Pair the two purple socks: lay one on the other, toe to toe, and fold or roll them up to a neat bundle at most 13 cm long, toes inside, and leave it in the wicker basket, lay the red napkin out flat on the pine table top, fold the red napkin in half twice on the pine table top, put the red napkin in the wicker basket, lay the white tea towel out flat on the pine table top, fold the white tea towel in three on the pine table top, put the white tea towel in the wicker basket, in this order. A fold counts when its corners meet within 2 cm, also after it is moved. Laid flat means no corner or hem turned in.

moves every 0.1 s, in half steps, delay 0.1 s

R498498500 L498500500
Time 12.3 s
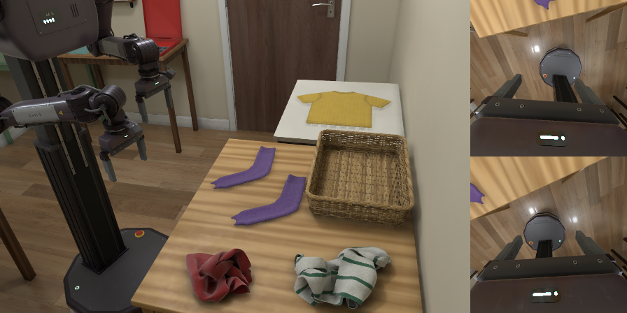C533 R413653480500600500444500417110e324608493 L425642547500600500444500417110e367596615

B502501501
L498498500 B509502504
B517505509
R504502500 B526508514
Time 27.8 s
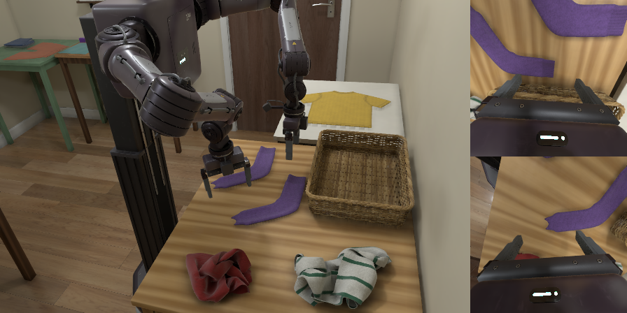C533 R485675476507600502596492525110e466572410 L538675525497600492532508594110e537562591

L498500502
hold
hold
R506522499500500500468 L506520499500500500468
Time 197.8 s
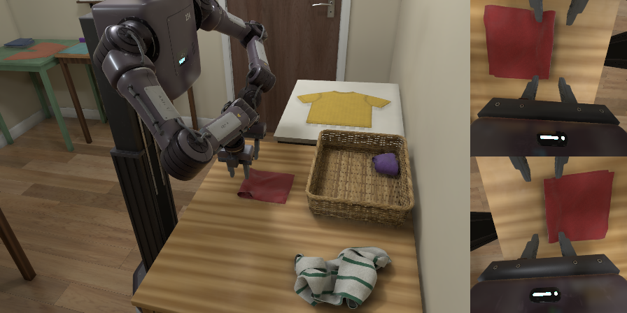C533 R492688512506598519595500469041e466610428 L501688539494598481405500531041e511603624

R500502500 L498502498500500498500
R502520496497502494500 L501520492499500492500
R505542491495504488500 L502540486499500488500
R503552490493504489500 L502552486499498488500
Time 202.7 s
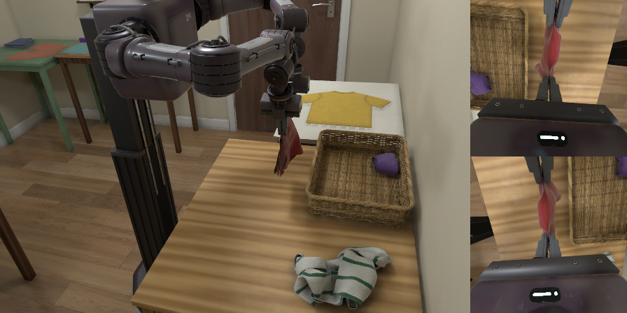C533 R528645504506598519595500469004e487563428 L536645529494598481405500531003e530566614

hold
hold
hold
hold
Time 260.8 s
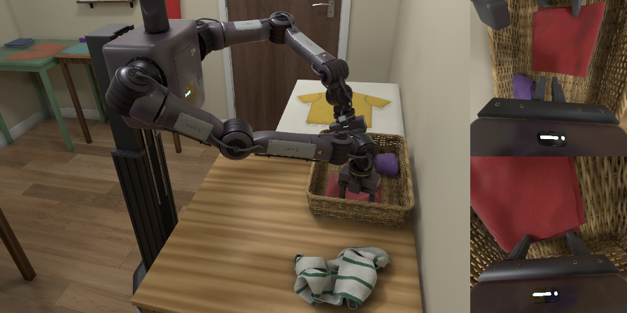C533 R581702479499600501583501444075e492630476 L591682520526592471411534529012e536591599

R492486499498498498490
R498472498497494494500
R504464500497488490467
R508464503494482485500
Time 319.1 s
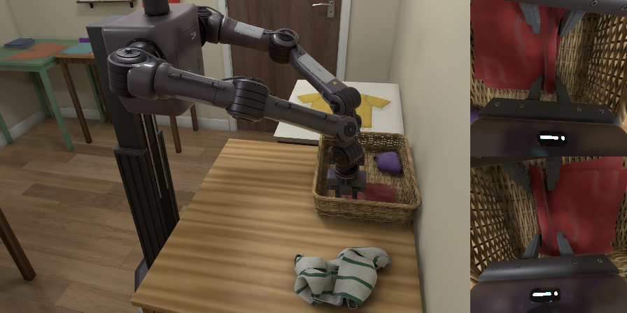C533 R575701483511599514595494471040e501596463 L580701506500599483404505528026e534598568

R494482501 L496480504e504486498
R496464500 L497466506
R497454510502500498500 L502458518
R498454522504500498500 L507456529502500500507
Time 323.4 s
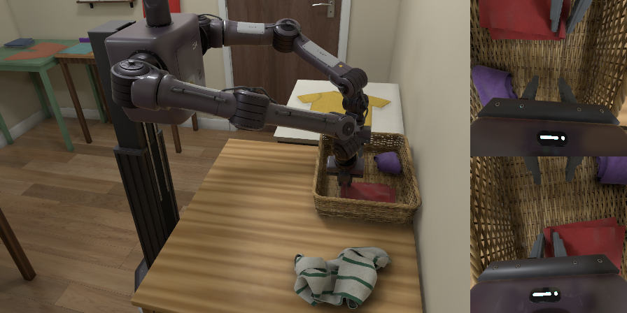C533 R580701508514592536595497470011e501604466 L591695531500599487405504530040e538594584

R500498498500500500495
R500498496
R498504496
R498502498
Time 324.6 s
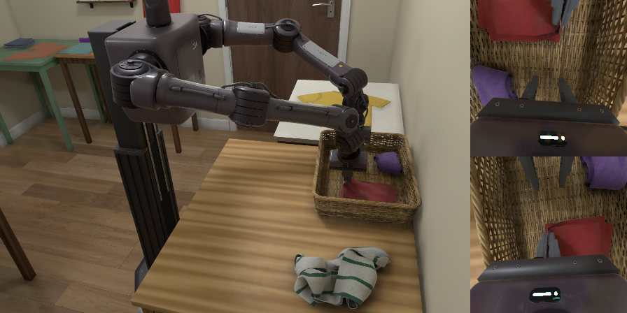C533 R581694506514592536595497470002e502600464 L591695531500599487405504530040e538594584

hold
hold
R491482489498500500500 L496494496
R487464475494500501500 L493488491
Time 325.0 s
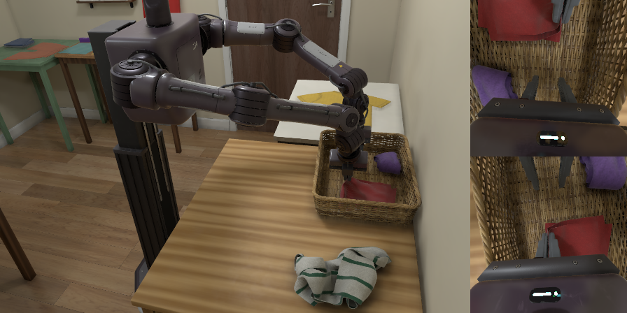C533 R581693506514592536595497470002e502600463 L591695531500599487405504530040e538594584

R486450465490502499500 L491484487
R482446462490502499500 L488484483
R481446456490500501500 L487486475502500500500
R481450452488500501500 L484488465
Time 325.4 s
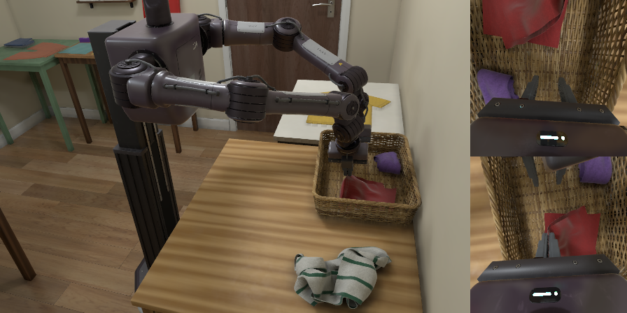C533 R578682498515594529595494469002e500592454 L590692528500599488405504530040e539593584

R480456448488500501500 L481492452504500500500
R478462444490500501500 L478496444506500499500
R478466444490500501500e488468477 L478498442506500497500
R481470450490500501500 L478498446506500497500
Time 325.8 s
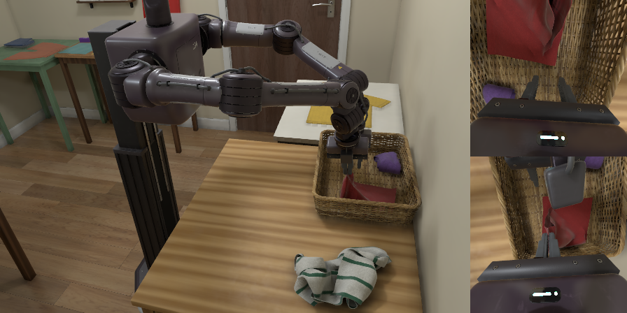C533 R574673486514597521595492470002e497585446 L586691517500600491405503530040e538593575

R486476463 L482498462504500500500
R491484477496500500500 L488498477502500500500
L493500491
hold
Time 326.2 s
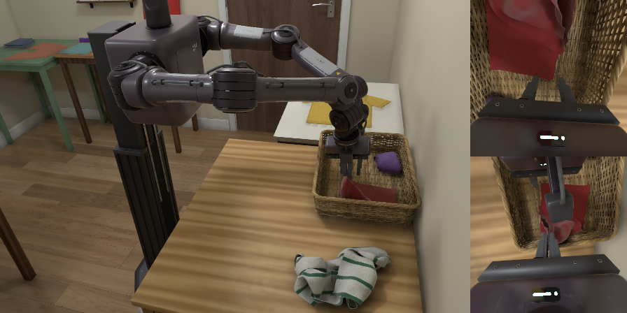C533 R572669479514598517595492470002e494580442 L583691509501600493405503530040e536594566

hold
R496498500
R496498500
hold
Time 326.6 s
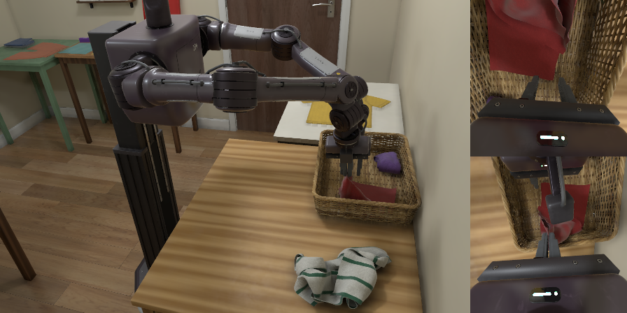C533 R572669479514598517595492470002e494579442 L584691509501600493405503530040e536594565

hold
R498498502 L498498504
hold
R498500502
hold
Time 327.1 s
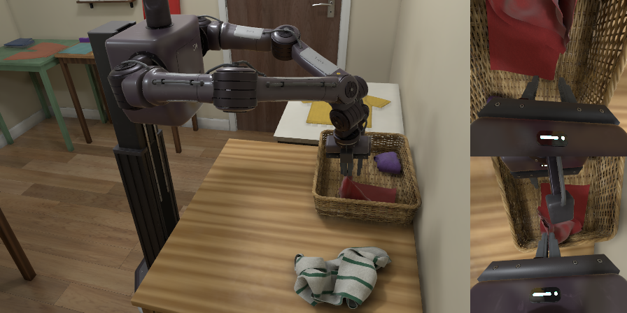C533 R572669479514598517595492470002e494579442 L584691509501600493405503530040e536594565

hold
hold
L496516500502506500497
L494532499502514500500
R498498500 L492538497502516498500
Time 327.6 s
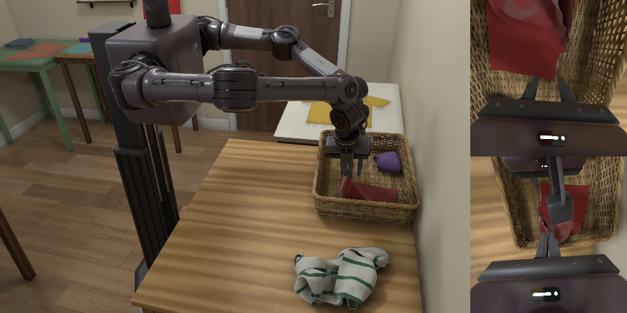C533 R572669479514598517595492470002e495580442 L584692509501600494405503532040e535595564

L494538499502514498500
L494532501502510500500
L494522501
L496512500
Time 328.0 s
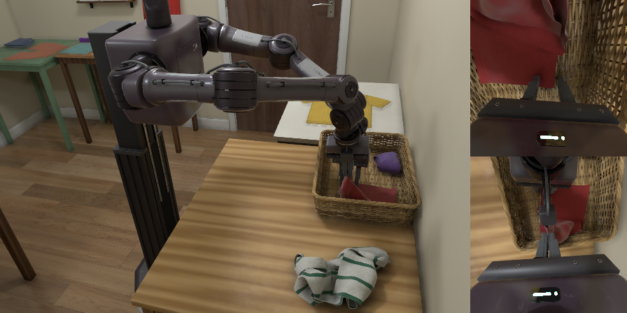C533 R573669479514598517595492470002e495580442 L583701508501600495409502542037e533600559

L496508502500500498491
L498506502
L498506502500500502490
L502506502
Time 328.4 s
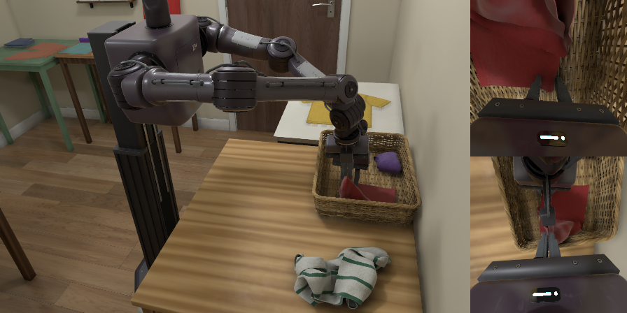C533 R572669479514598517595491470002e495580442 L584702507502600495409504542028e532602557

L500506502500500502490
L502506502
L500506502500500502495
L502508500500500500500
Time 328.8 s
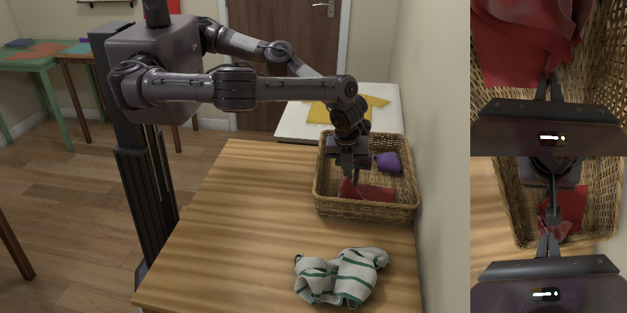C533 R572669479514598517595492470002e495580443 L586702507501600495409503542008e529604552

L500506500
hold
hold
L494500505500500500490
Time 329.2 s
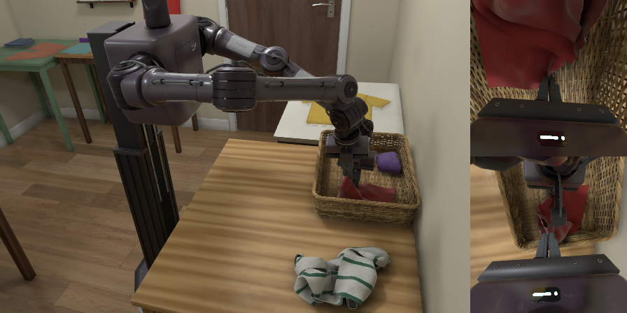C533 R572669479514598517595492470002e495580443 L587702506501600496409503542002e526606548

L492492505
L492482505
L493474507
L493472507
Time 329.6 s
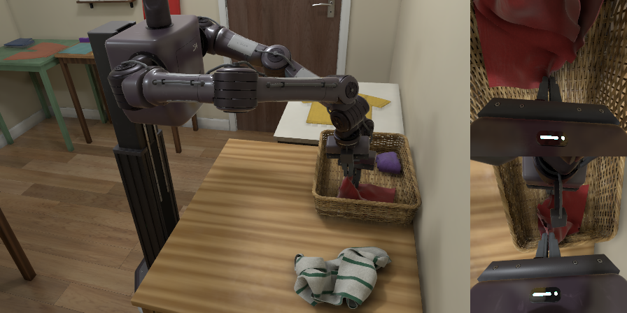C533 R573669479514598517595492470002e495580443 L588701506501600496409503542002e527604549

L493476507
L492482505
L492488505
hold
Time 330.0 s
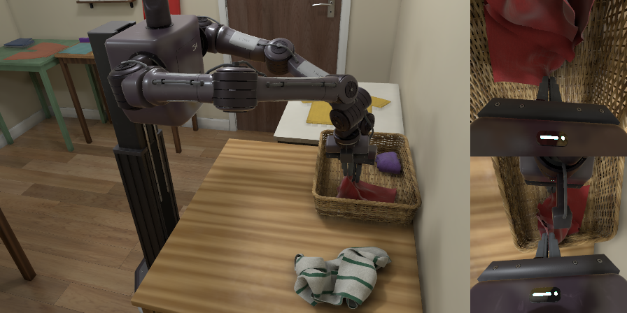C533 R572669479514598517595492470002e495579442 L588696506501600496409503542002e530601552

hold
hold
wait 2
L491498507
L489498507
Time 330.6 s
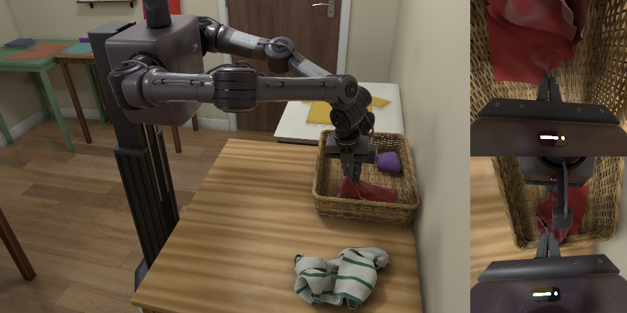C533 R573669479514598517595492470002e495580442 L587696506501600496409503542002e530600552

hold
hold
hold
R496496500e505500508 L494494503e493498487
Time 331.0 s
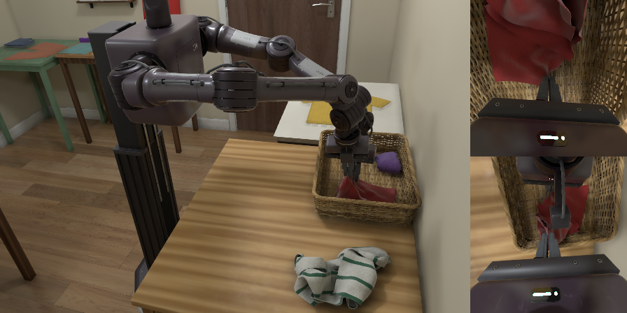C533 R573669479514598517595492470002e495580442 L587696506501600496409503542002e531600554

R496486500e505490508 L494486505e493488487
R496470502e505476510 L494470505e493476489
R496458502e505466510 L492456505e495466492
R496448502e505458508 L492446505e500458498
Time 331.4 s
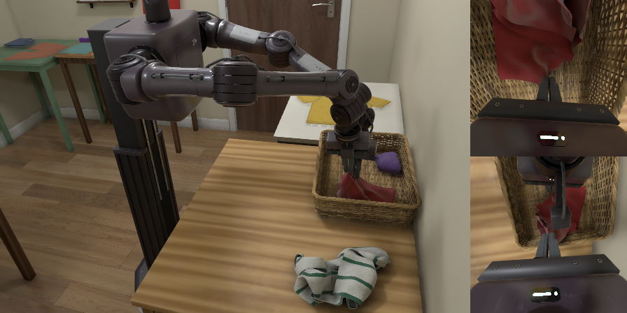C533 R573664479514598517595492470002e495576442 L587691506501600496410503542002e531595554

R496452500e505462508 L493452507e498464496
R498458500e505466510 L494456505e495468490
R498464500e505470510 L494464505e493472489
R498464500e505468510 L494464503e493472487
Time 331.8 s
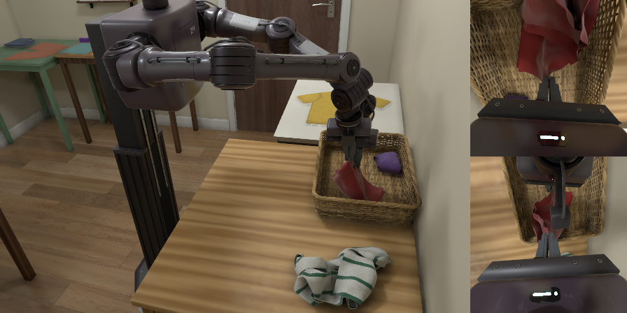C533 R573654479514598517595492470002e494567442 L587681506501600496409503542002e532586555

R496464500e505468508 L494464505e493472489
R496462500e505468508 L494460505e493470489
R496468500e507470509 L492468505e490474485
R496482500e507482511 L492482505e488488483
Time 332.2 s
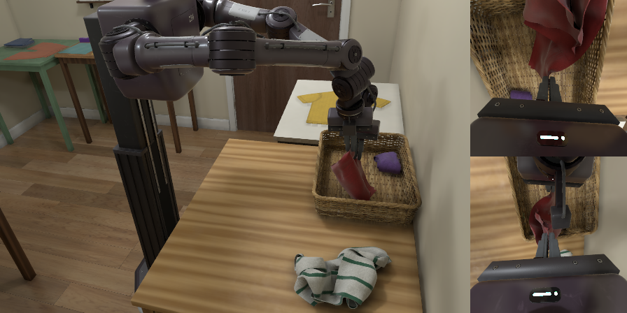C533 R573646479514598517595492470002e494559442 L587673506501600496409503542002e531578555

hold
hold
R498498502
hold
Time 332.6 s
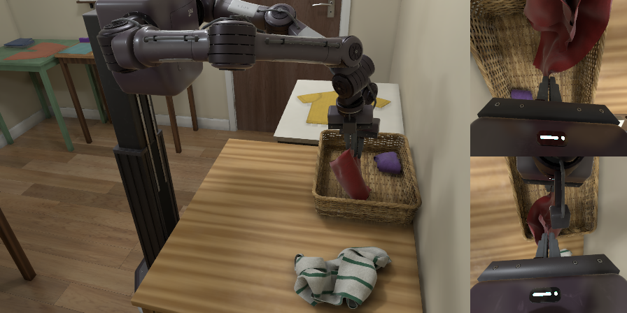C533 R572646479514598517595492470002e495556442 L587673506501600496410503542002e531575554

hold
hold
R492492485496502496500 L493474511498498496500
R490486467493502495500 L494448517495494492500
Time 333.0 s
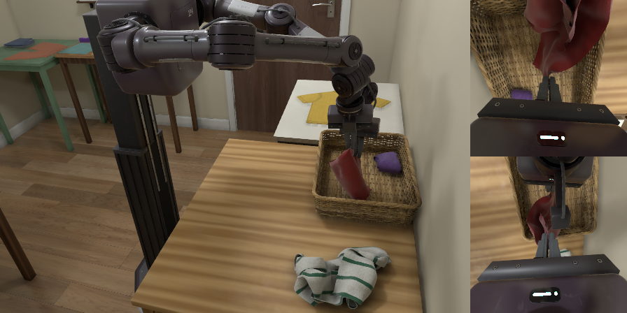C533 R572645479514598516595491470002e495556442 L587672506502600496409503542002e531575554

R487478455491502491500 L494428523493494489500
R483476450489502489500 L492422523491494487500
R478476448489502489500 L488418523491492487500
R473478451489502491500 L483420526493492487500e506454574
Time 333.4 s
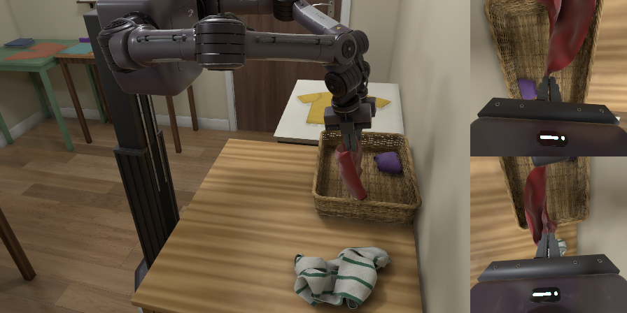C533 R570641468521597509594482470002e489553435 L586656511511599490408514537002e538565574

R465480453491500491500 L478426535493494487500
R457482458491500491500e460484462 L470434541493494489500
R451484471491502495500e462484468 L460446544493494493500
R442486486494502499500e467488473 L453456547496496496500
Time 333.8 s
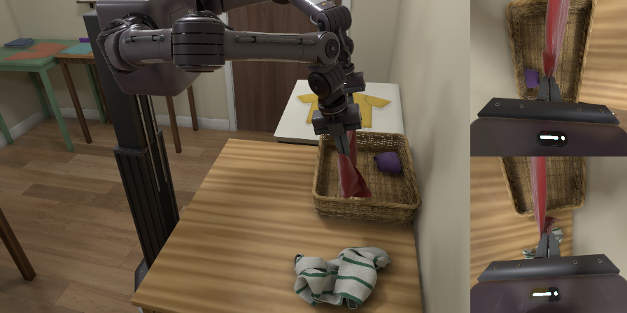C533 R562637459528596502592474471002e480549425 L581641518521596484408525531002e538556593

R432494503497502506500 L443474554502496504500
R421500514499502512500 L434492559507496509500
R414504519500500516500 L430504564509498513500
R412508521500500520500 L429508566512498515500e487490532
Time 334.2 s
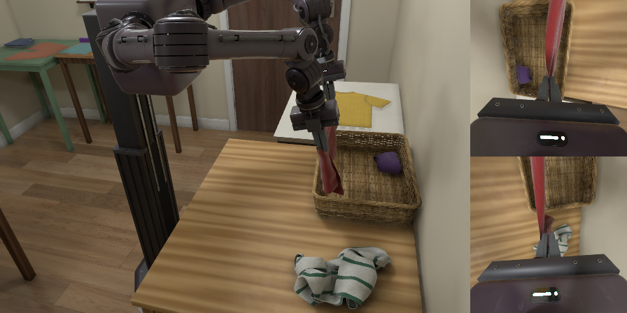C533 R548636463525597503593477470002e473547420 L567635526518597482407523530002e535554607

R416516521500502520500 L431518566514496515500e488482523
R421528516500502520500 L438528563514496515500e492494515
R435546509498500518500 L451548553514498515500
R448562502498500516500e515520506 L463566546513498513500
